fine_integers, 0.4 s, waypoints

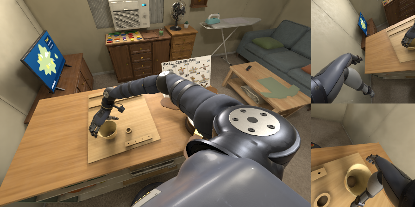R 556 -47 122, 0 0 -100, -16 99 0, 96, tips 15 -29 113, 21 122 113, 4 123 115, -12 123 111, -29 119 90. L 379 332 484, 0 0 -100, -100 0 0, 96, tips 15 12 123, 21 -106 124, 4 -106 125, -13 -107 122, -28 -104 102. Base. Head -40 50. Camera 109 -49 761, 49 -41 -77, -64 -77 0
55574,-4729,12200,2487,-31314,-32,9600,1514,-2890,11328,2109,12245,11347,416,12269,11456,-1244,12344,11104,-2885,11938,9003,37896,33181,48366,22214,-22212,-6,9600,1503,1198,12309,2110,-10567,12423,402,-10620,12530,-1255,-10691,12154,-2815,-10437,10222,0,0,0,-6954,8805

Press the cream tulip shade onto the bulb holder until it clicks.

55670,-4708,11741,2493,-31308,-37,9600,1523,-2916,11313,2102,12197,11310,411,12271,11450,-1249,12380,11044,-2872,11937,9004,37913,33176,48356,22214,-22214,-4,9600,1502,1197,12309,2111,-10565,12424,402,-10618,12530,-1256,-10691,12154,-2815,-10436,10223,-4,-4,-2,-6943,8799
